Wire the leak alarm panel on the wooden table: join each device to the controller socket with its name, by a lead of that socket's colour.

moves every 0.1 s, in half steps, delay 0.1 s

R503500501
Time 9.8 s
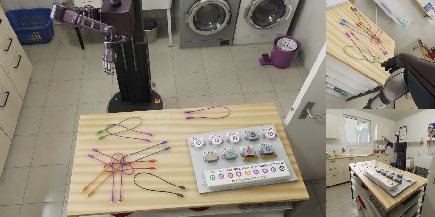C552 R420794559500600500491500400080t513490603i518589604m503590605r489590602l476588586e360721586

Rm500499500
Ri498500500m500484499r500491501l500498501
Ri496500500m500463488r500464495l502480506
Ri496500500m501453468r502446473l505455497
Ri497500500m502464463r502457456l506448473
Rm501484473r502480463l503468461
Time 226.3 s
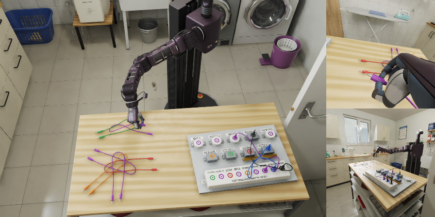C552 R462818474544589487468502405001t515529590i515548591m506538553r491536547l482536542e461796566

B487495500
B473489500
B460483500
B451479500
B446477500
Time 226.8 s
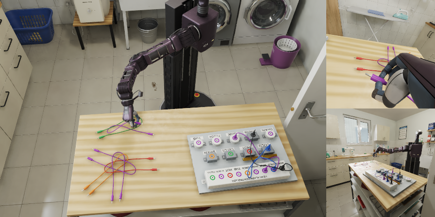C552 R453818478544589487468502405001t515529590i515548591m506538553r491536547l482536542e451796571

B447478500
B452480500
B461484499
B473489499
B488495500
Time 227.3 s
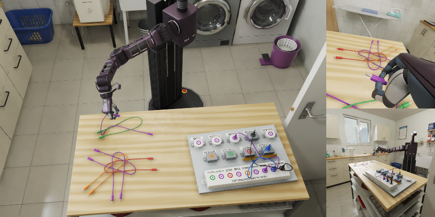C552 R425818491545588487468502405001t515529590i515548591m506538553r491536547l482536542e425796583

hold
hold
hold
hold
hold
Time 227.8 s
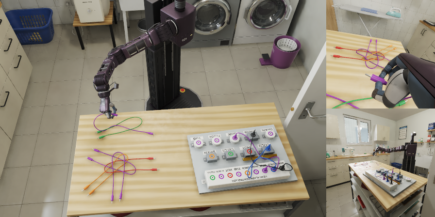C552 R424818491544589487468502405001t515529590i515548591m506538553r491536547l482536542e422796584

R501498502
hold
hold
hold
R503488501498500501500
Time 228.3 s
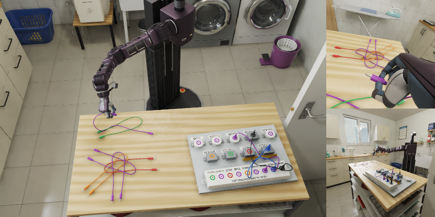C552 R423818492544589487468502405001t515529590i515548591m506538553r491536547l482536542e422796584

R504474500496502500500
R506452499493504500500
R506434499489504502500
R506414499487506501500
R507402496485506502500
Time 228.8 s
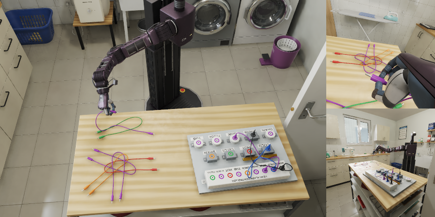C552 R423810491544588482466498406001t515529590i515548591m506538553r491536547l482536542e422794584

R509396495483508503500
R509394495483508503500e498460492
R508394498482508502500i501493496l500500501e498458492
R510392496482506502500t502508496i502491495e499452491
R509392495482506502500t501510495i502490494e501450490
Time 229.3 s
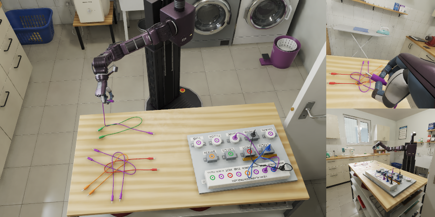C552 R424785490540586468461484409001t515529590i515548591m506538553r491536547l482536542e421787583

R509394495482508502500t501512494i502489494
R509396495482508502500t501513493i502488493
R509394495482508502500t502515492i502486491e512450485
R509394495483508503500e509436495
R508394498483508503500t503516492i502485491e510432496
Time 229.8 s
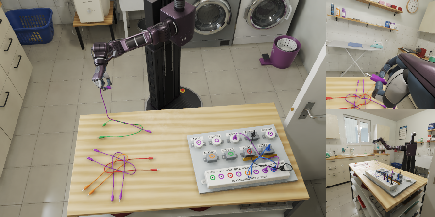C552 R425758488537580453456471415001t515529589i517547591m506538553r491536547l481536543e423776578

R510392496482506502500e517438490
R509390495480506503500e520440487
R509392495480508503500e522436494
R507394496480508503500e523428503
R508394498482508502500
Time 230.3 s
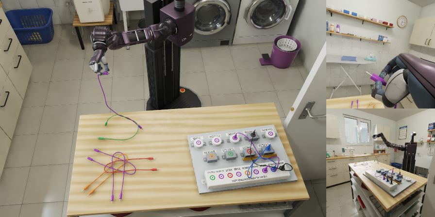C552 R427732486532574440451458423001t516530590i515547591m506538553r491536547l481536543e427759577

R506396499482506502500
R506410499483504503500
R503424498485504502500
R500448500489504502500
R499466503
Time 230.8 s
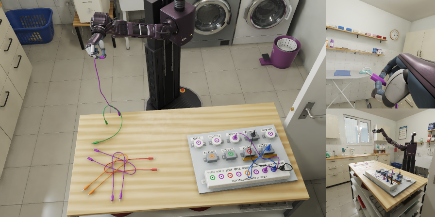C552 R427709485528565429449448432001t516530590i515547591m506538553r491536547l481536543e435742578

R499482503
R501492502498500501500
hold
hold
hold
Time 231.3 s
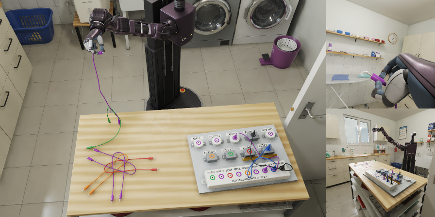C552 R426704485527563427449446434001t516530590i515547591m506538553r491536547l481536543e437738578

hold
hold
R507502503
hold
hold
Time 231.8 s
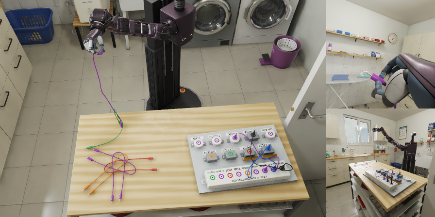C552 R427704485527563427448446434001t516530590i515547591m506538553r491536547l481536543e437738578

hold
hold
hold
hold
hold
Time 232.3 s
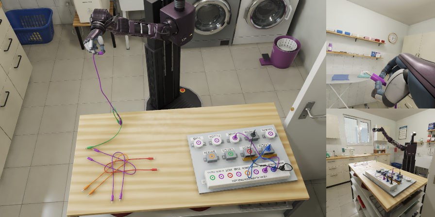C552 R427705485527563427449446434001t516530590i515547591m506538553r491536547l481536543e437739578

hold
hold
hold
hold
hold
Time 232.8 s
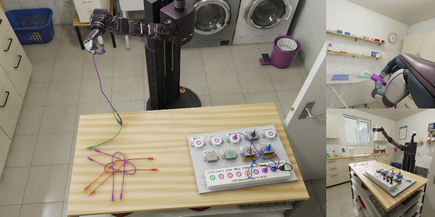C552 R427705485527563427449446434001t516530590i515547591m506538553r491536547l481536543e437739578

hold
R507498500
R513494502
R522490501
R529486498
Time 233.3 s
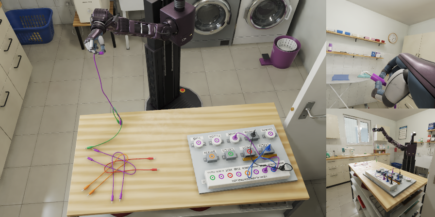C552 R428704485527563427449446434001t516530590i515547591m506538553r491536547l481536543e437738578

R540480497
R547476497
R552474496
R555472497t501514493i503487492
R556472496t500511494i502489493
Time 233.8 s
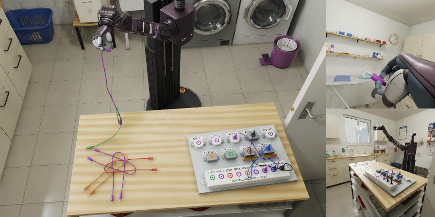C552 R438699483526563427449446434001t516530590i515547591m506538553r491536547l481536543e441734577

R556470496t501513493i503487492
R556470496t501515492i503486491
R553470495t501516491i502485490
R553474495
R549476496
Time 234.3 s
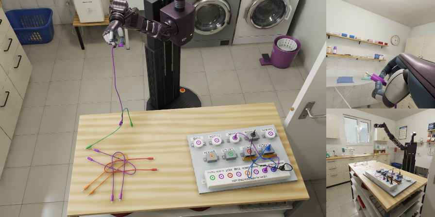C552 R450692482526564427448446434001t515530590i516547591m506538553r491536547l481536543e450727576

R543478497
R535482500
R524488501
R517492501t502514493i503487492
R510494501t501509496i501491495
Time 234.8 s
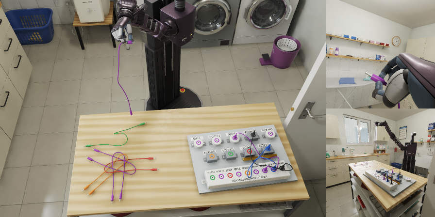C552 R459688481526563427448446434001t515530590i516547591m506538553r491536547l481536543e458723574

Rt501506497i501493496
hold
hold
Rt501508496
hold
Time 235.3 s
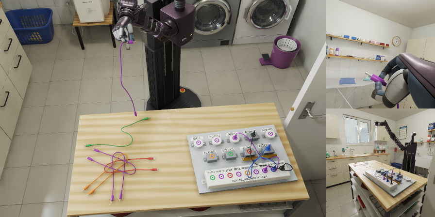C552 R460687480527563427449446434001t515528590i515547591m506538553r491536547l481536543e459722574

R500500504
hold
hold
hold
hold
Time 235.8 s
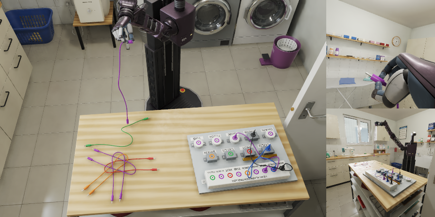C552 R459687481526563427448446434001t515528590i515547591m506538553r491536547l481536543e459722574

hold
hold
hold
hold
hold
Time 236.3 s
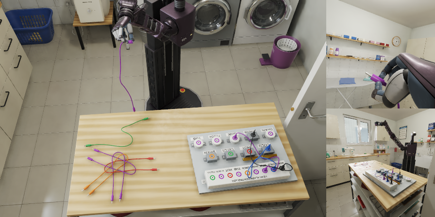C552 R459687481526563427448446434001t515528590i515547591m506538553r491536547l481536543e459722574

hold
hold
hold
hold
hold
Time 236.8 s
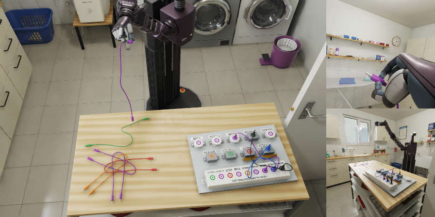C552 R459687481526563427448446434001t515528590i515547591m506538553r491536547l481536543e459722574

hold
hold
hold
hold
hold
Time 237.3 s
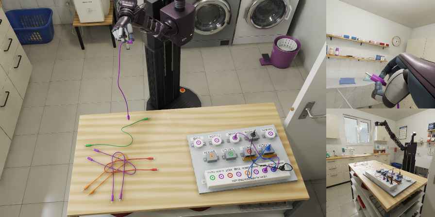C552 R459687481526563427448446434001t515528590i515547591m506538553r491536547l481536543e459722574

hold
hold
hold
hold
hold
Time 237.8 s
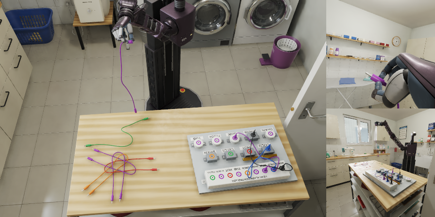C552 R459687481526563427448446434001t515528590i515547591m506538553r491536547l481536543e459722574

hold
hold
hold
hold
hold
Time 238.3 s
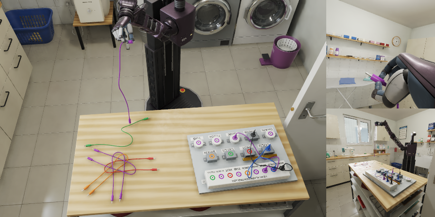C552 R459687481526563427448446434001t515528590i515547591m506538553r491536547l481536543e459722574

hold
hold
hold
hold
hold
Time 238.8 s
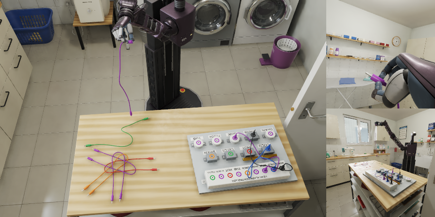C552 R459687481526563427448446434001t515528590i515547591m506538553r491536547l481536543e459722574

hold
hold
hold
hold
hold
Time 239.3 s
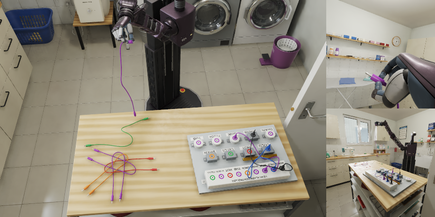C552 R459687481526563427448446434001t515528590i515547591m506538553r491536547l481536543e459722574

hold
hold
hold
hold
hold
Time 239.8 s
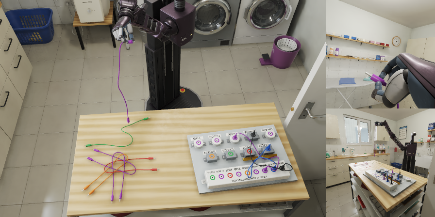C552 R459687481526563427448446434001t515528590i515547591m506538553r491536547l481536543e459722574

hold
hold
hold
hold
hold
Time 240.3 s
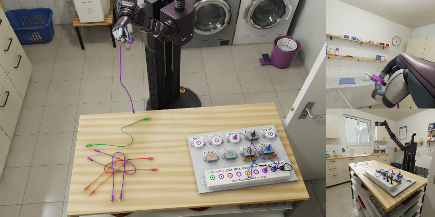C552 R459687481526563427448446434001t515528590i515547591m506538553r491536547l481536543e459722574

hold
hold
hold
hold
hold
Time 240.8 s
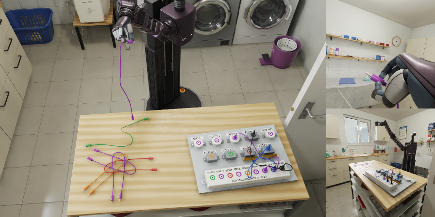C552 R459687481526563427448446434001t515528590i515547591m506538553r491536547l481536543e459722574

hold
hold
hold
hold
hold
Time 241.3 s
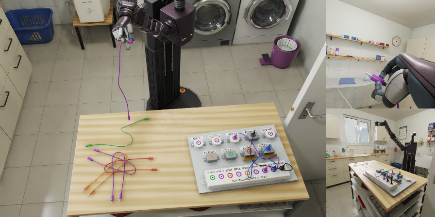C552 R459687481526563427448446434001t515528590i515547591m506538553r491536547l481536543e459722574

hold
hold
hold
hold
hold
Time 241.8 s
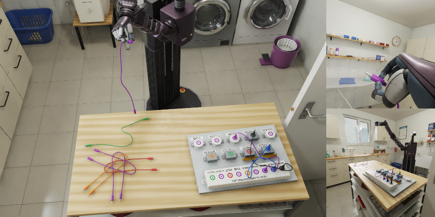C552 R459687481526563427448446434001t515528590i515547591m506538553r491536547l481536543e459722574

R509498504
R516500507499500498500
R525500510497498499500
R532502513497498502500
R529510517495498508500
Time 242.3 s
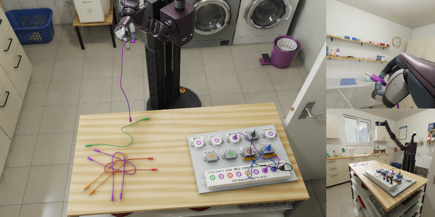C552 R462687482527562427449445434001t515528590i515547591m506538553r491536547l481536543e457722575

R524518520496498512500
R506526522496498517500
R493534523497500523500t501509496
R480542524500500526500t501508496i501494497e451524523
R474544523502500527500
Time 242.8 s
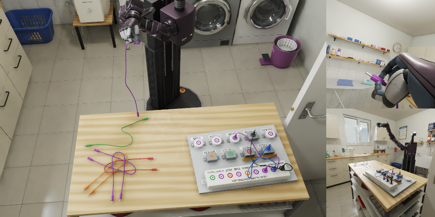C552 R464693486519563425457436436001t515529590i515547591m506538553r491536547l481536543e448726580

R473540521501502525500
R478532518502502522500
R484524512502500515500
R491516508502500511500
hold
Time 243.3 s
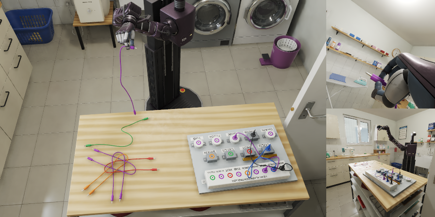C552 R458702490507566426469431435001t516529590i515548592m506538553r491536547l481536543e438732585

hold
hold
hold
hold
hold
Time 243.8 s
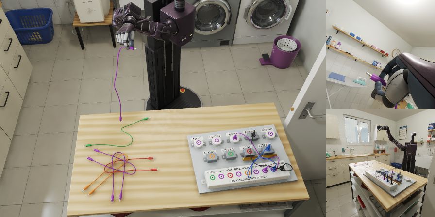C552 R457702490506567426470430435001t516529590i515548591m506538553r491536547l481536543e437732585

hold
hold
hold
B501501500
B505506500
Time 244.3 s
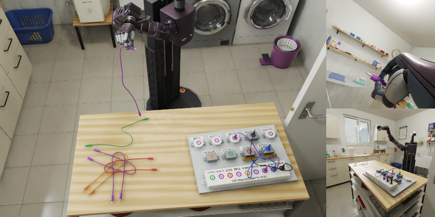C552 R457702490506567426470430435001t516529590i515548591m506538553r491536547l481536543e437732585

B510513500
B516520500
B522527500
B527534500
B532540500
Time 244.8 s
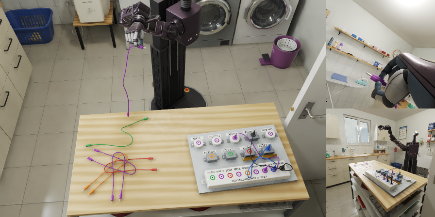C552 R470702491506567426470430435001t516529590i515548591m506538553r491536547l481536543e448732586

R504500500 B535544500
B538547500
R502500499 B541551499
B543553499
B543554500
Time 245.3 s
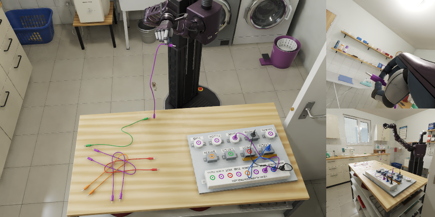C552 R501702494506567426469430435001t516529590i515548591m506538553r491536547l481536543e479732588

B543555500
B543554500
B542552500
B540550500
B536546500
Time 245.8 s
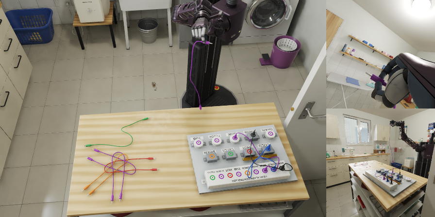C552 R539702496506567426469430435001t516529590i515548592m506538553r491536547l481536543e516732591

B533541500
B529536500
B525530499
B519524500
B513517500
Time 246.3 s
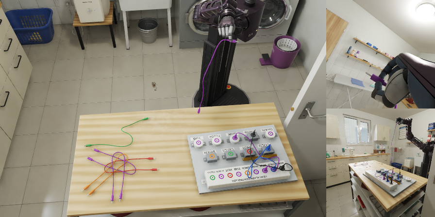C552 R565702498505567426469430435001t516529590i515548592m506538553r491536547l481536543e543732593

B507510500
hold
hold
hold
hold
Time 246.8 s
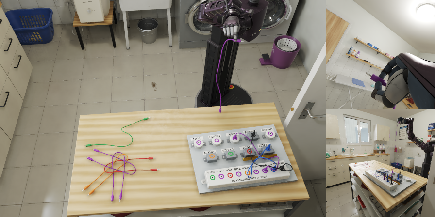C552 R568703498506567426469430435001t516529590i515548592m506538553r491536547l481536543e549733593

hold
hold
hold
hold
hold
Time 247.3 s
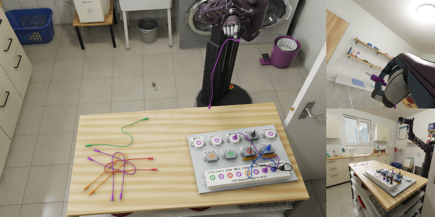C552 R568702499506567426469430435001t516529590i515548592m506538553r491536547l481536543e549732594

R499504503500500504500
R496512505500500507500
R486524508501500513500
R478532514503500517500
R471542518505498523500
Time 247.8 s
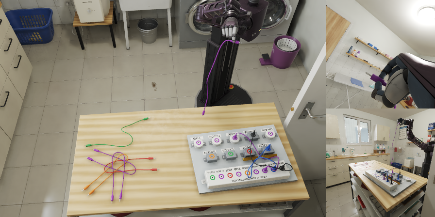C552 R566706500501567426474429435001t516529590i515548592m506538553r491536547l481536543e547734594

R469548522505498527500
R474552518506498529500
R485552514505496527500i501492496
R504554507506494525500t501510495i502491494
R521554499505494523500t500508497i501493496
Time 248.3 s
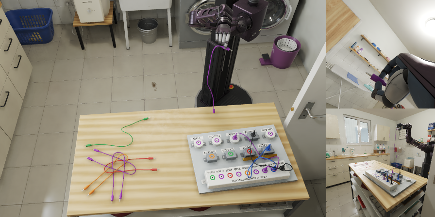C552 R559718504488569428492427432001t516529590i515548591m506538553r491536547l481536543e538744597

R536558490505492520500
R550564481505490520500
R559570478506488522500e503512482
R565574476507488524500e507508477
R571580475508486525500t501508496e510510470
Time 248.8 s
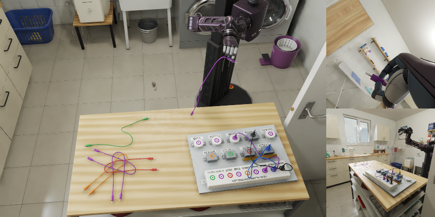C552 R569734500481569430510431429001t515528590i515547591m506538553r491536547l481536543e537749595

R573586474510484527500e513514464
R574588471508482528500e515516460
R572586472508482528500
R573586474508480528500
R573586474509478530500
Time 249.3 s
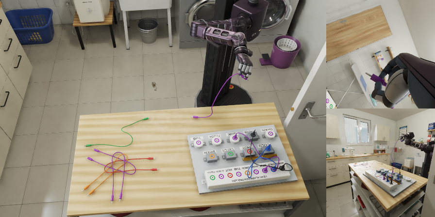C552 R586755493474569432536441427001t515529590i515547591m506538553r491536547l481536543e540752587

R575586473509478530500
R577584472507478531500
R575580473506478529500e536538445
R572576472506478529500t501509496i502492496e538516455
R571574475506476529500t501511495i502490495e547484462
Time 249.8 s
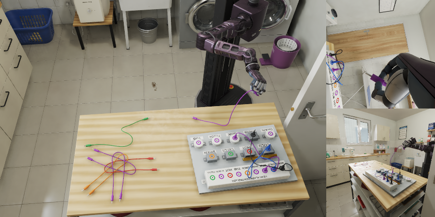C552 R604776486470566431562459433001t515529590i515547591m506538553r491536547l481536543e547761573

R575574473504474530500t501513493i502489493e558462464
R578574473502474529500t502514492i502487492
R578576473499472529500t502516491i502486491
R576576475496472528500i502485490
R571576478493472528500
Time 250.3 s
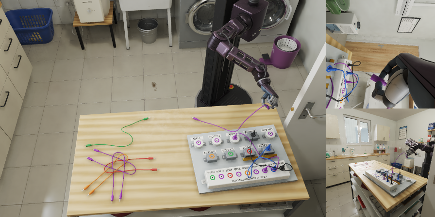C552 R621795479468560426582479448001t515529590i515547591m506538553r491536547l481536543e562754563

R564578482491474527500
R553580486490474525500
R537580491489476521500
R523578495492480517500
R511574498493486511500
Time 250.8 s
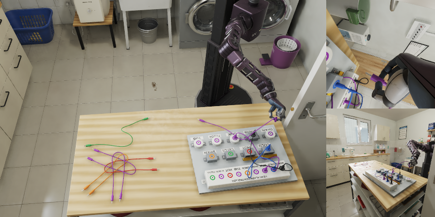C552 R634814474473547416594495467001t515529590i515547591m506538553r491536547l481536543e577759554

R506568501495490508500t502512494i503489494e520530487
R502556503t501507497i501493497e522522489
R500542504e521512492
R499530503e519510493
R499520503e516504495
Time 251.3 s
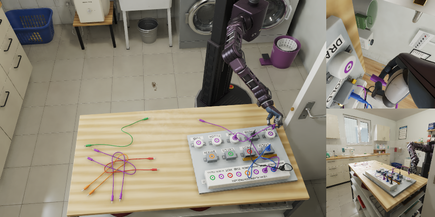C552 R635829473476544413596499473001t515529590i515548592m506538553r491536547l481536543e582766551

hold
hold
R499498503
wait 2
R501498502
hold
Re513490499
Re525480499
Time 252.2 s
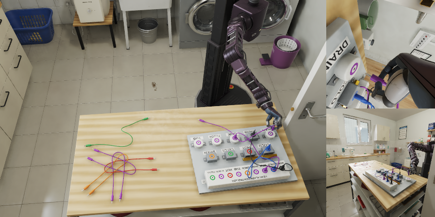C552 R635831473476544413596498473001t515529590i515548592m506538553r491536547l481536543e584767551

Re532474499
Re532476499
hold
hold
hold
